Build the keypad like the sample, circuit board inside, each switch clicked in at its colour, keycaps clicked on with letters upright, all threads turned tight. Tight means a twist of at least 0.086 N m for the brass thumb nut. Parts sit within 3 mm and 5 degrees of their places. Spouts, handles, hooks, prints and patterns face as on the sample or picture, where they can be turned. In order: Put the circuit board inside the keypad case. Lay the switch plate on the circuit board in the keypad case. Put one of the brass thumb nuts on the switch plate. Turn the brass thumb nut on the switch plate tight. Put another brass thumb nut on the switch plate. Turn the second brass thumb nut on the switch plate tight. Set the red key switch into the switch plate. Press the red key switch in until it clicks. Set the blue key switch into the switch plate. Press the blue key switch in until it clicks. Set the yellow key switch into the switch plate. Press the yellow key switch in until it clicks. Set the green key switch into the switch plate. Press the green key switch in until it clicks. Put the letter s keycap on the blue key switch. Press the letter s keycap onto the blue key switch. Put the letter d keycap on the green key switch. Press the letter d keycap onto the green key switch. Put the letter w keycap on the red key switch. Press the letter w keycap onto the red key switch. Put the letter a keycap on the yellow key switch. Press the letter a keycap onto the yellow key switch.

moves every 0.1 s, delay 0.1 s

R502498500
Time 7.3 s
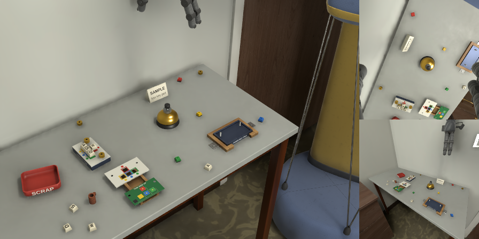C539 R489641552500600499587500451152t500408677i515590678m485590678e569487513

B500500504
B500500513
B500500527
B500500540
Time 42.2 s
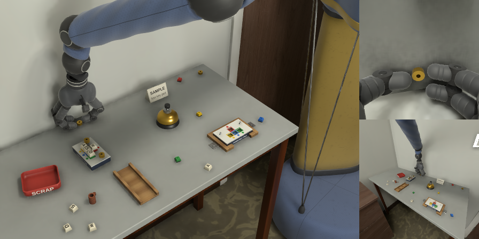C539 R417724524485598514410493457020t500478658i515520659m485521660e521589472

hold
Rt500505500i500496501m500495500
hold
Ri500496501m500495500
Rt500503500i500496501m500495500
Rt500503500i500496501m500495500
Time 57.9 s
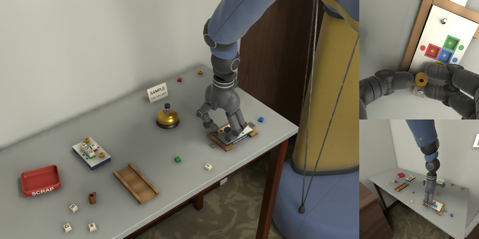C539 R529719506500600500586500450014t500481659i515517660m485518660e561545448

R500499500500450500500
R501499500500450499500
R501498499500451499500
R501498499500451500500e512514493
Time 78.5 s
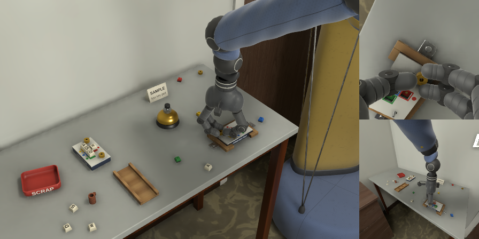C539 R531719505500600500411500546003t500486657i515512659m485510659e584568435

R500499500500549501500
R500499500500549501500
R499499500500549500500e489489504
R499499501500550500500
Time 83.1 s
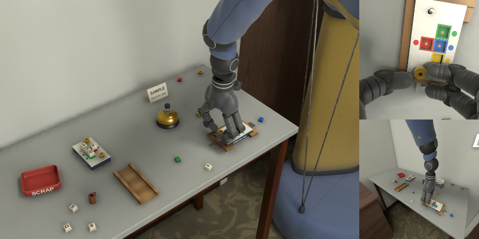C539 R529718504500600500575500434017t500479659i515520660m485519660e560542449

R504499499500455500500e514513491
R504498501500454500500e511511493
R504498501499454500500e510512493
R504499502500454500500e512512492
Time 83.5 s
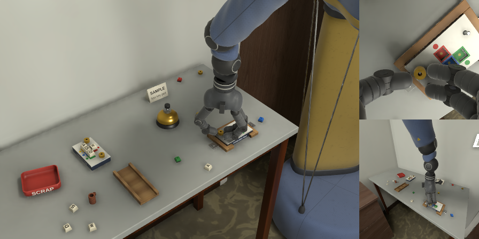C539 R530718504500600501600500496017t500479659i515520660m485519660e567547445

R503499502500455500500e511514493
R503499502500455499500
R503498503500454499500
R503499504500454500500e508514495
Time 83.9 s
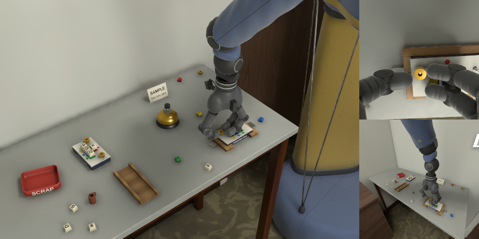C539 R531718504500600500580500560017t500479659i515520660m485519660e572552441

R503499504499454500500
R502499504500455500500
R501498504500455500500
R501498503500454499500e505513497
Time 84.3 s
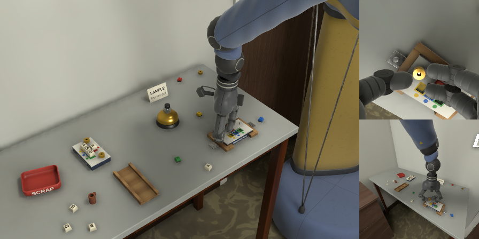C539 R532718505500600500524500597017t500479659i515520660m485519660e577557439

R501499504500454499500
R500499504500454500500
R499498504499454500500e504513497
R499499504499454499500e500510498
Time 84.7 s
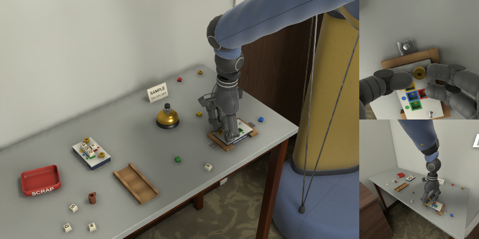C539 R531718506500600501457499590017t500479659i515520660m485519660e581563437

R498499504500454499500e502511498
R498499503500455500500e504513498
R498499502500455500500
R499498501500455500500
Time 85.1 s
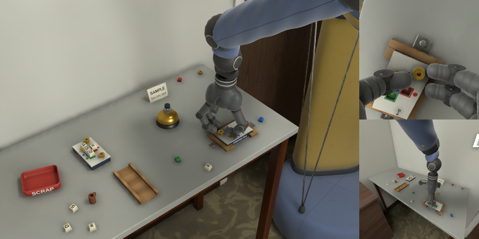C539 R530718507500600500410500543017t500479659i515520660m485519660e582567436

R499498501500459499500
R498499502500465499500e499509500
R498499501499479500500
hold
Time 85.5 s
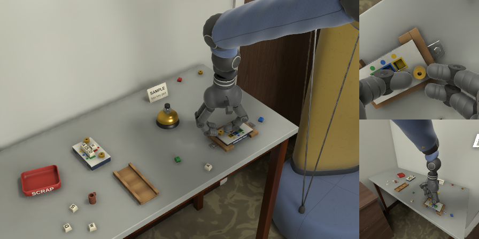C539 R530718508500600501401500483017t500479659i515520660m485519660e585572435

R501498501500499500500
hold
Rt500504500i500496500m500496500
Rt500505500i500495500m500494500
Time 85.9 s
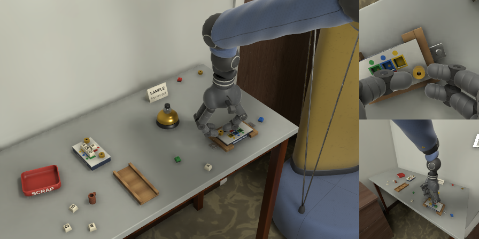C539 R529718507500600500403500477017t500479659i515520660m485519660e585572435

R502499500500501500500t500505500i500495500
Rt500504500i500495500m500494500
R501498501500501500500t500498500i500498500m500494500
R501499501500502500500i500499499m500494499
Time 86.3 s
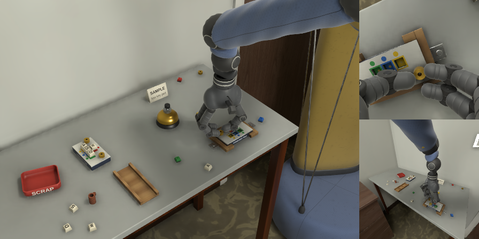C539 R530718507500600500403500478008t500484659i515516661m485513661e585572435

R501499501500505500500t500501499i500497499m500499499
R502499501500519501500t500507497i500494497m500497498
R503498501500536501500t500509496i500493497m500497497
R504498501499545500500t500507497i500494497m500497498e492489502
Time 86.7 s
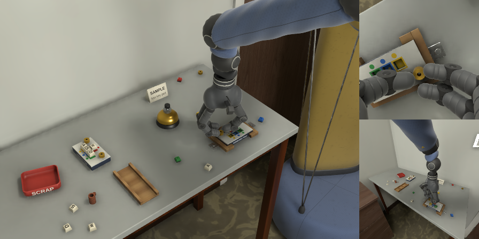C539 R530718507500600500400500491006t500483659i515515661m485509659e585571435

R504499501499546500500t500507496i500492496m500498498e490489503
R503499500500546500500t500508495i500490495m500498499e494489502
R503499499500546500500i500489494m500497498
R503499499500546501500t500509494i500488493m500497498e494490503
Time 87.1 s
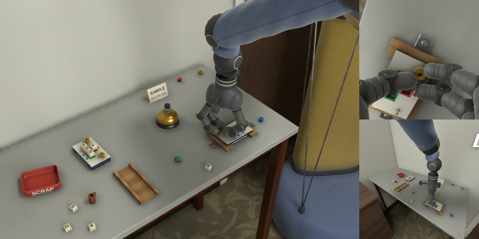C539 R531718507500600500416500555003t500485658i515516661m485506657e582566436

R502498499500546501500t500510493i500487492m500497498
R502498498500546500500i500487493
R502498498500546500500t500512493i500485492m500497499e492491504
R502498498500546500500
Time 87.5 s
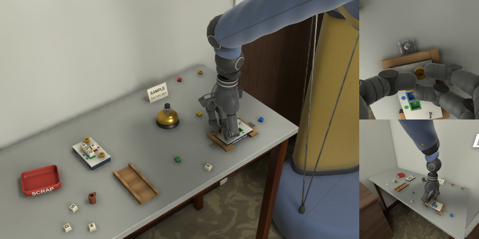C539 R532718506500600500470500595001t500485658i515516661m485503655e580561437

R501498498500546501500e491490505
R500499498500546501500
R500498498500546500500
R500498499500546500500e488489506
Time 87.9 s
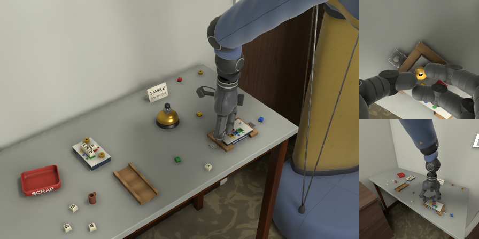C539 R532718505500600500538500593000t500486658i515516661m485501655e576556439

R499499499500546501500
R499499499500546501500
R499498499499546500500e484491508
R498498500499546500500e482489509
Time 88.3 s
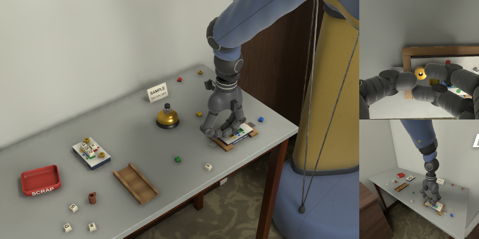C539 R531718504500600501588500548000t500486658i515516661m485501655e572551442

R498498500500546501500
R498498500500546501500e485490509
R498498500500546501500
R498499501500546500500
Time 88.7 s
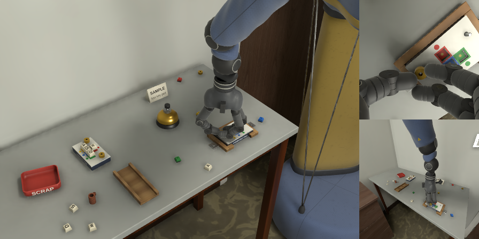C539 R530718504500600500598500481000t500486659i515516662m485501655e566546445

R499499501500546500500
R499498501500546501500e484491511
R499498502500546501500
R499498502499546501500t500511493i500484491m500499500
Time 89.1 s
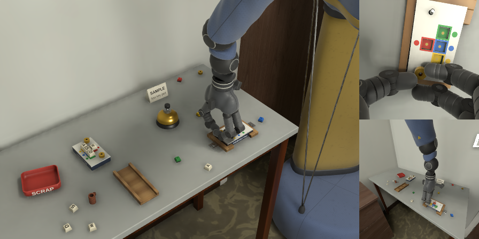C539 R529718505500600501564500423000t500486659i515516662m485501655e559542449

R499498502499545501500
R500499502500541500500
R500499502500535500500e487495509
R501498501500521500500
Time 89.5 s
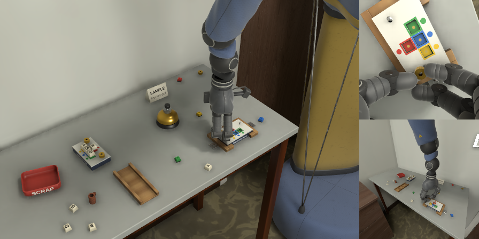C539 R528718506500600500504500400000t500486659i515516661m485501655e553538454

R500498500500508500500
hold
hold
R500498500500499501500t500509495i500487493
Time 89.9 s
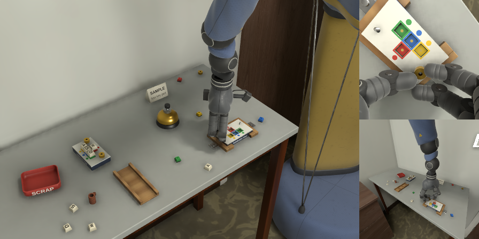C539 R528718506501600500485500401000t500486659i515516661m485501655e551537455

R500498500500498501500t500504498i500495497
R500499500499497500500t500499500i500501500m500501500
R500499500499496500500t500498500i500502500m500502500
R500499500500496500500t500496500i500504500m500504500
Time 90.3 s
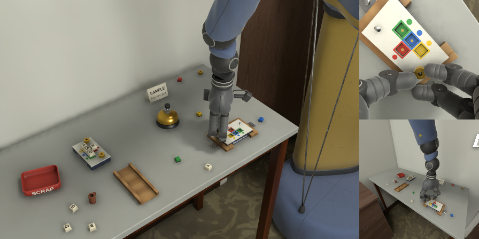C539 R528718506500600500487500401000t500485659i515516661m485501655e551537455

R501499500500494500500t500496500i500505500m500505500
R501498500500484500500t500494500m500513503
R501498500500476500500i500501499m500513504
R501499500500482500500t500499500i500499499m500511504
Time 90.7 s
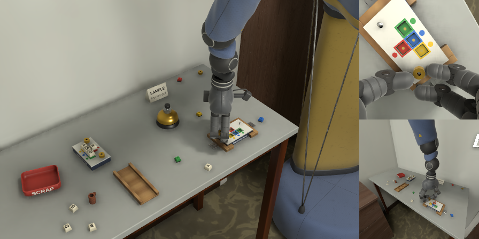C539 R528718505500600500500500400010t500480659i515520661m485507656e553538454

Rm500507503
hold
hold
Rt500506499i500494499m500495500
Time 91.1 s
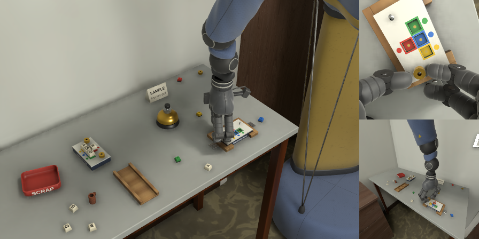C539 R528718505500600500516500401017t500479659i515520661m485518660e554539453

R501499501m500495500
R501499501500501500500i500495500m500495500
Rt500503500i500500501m500495500
R501499501500502500500t500499500m500495500
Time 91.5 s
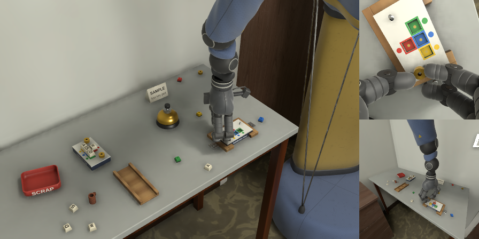C539 R528718505500600500515500401009t500484659i515516660m485514660e554539453

R501499501500505500500m500495500e494499503
R501499501500516500500t500500499i500499499m500498500
R500499502500527501500t500504498i500496498m500499499
R501499503500532501500
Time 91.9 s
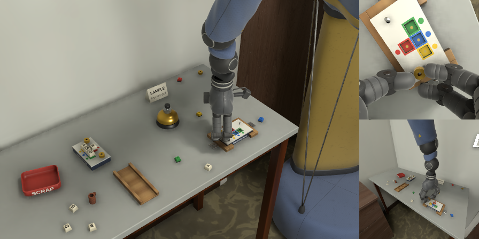C539 R528718505501600500504500400007t500483658i515516661m485509660e552538454

R502499503499533500500
R502499503499533500500
R501499503500531500500t500504498i500496498m500499499
R501499502500519500500t500505498
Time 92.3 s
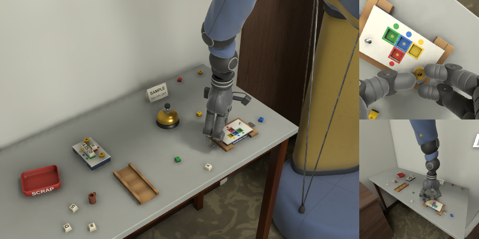C539 R528719506500600500457500410005t500484658i515515660m485509659e548536457

R502499501500507500500i500494498m500498499e495499503
hold
Rt500506497i500493497
R501499500t500504498i500495498
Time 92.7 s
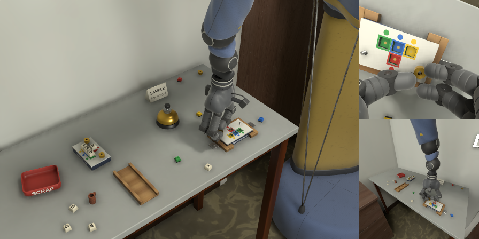C539 R528718507501600500441500419005t500484659i515516661m485507658e546534459

Rt500501499i500498499
R501499500500499501500t500499500i500501500m500501500
R501499500500497501500t500498500i500502500m500503500
R501499500500494500500t500496500i500504500m500505500
R501499500500486500500t500495500i500505500m500506500
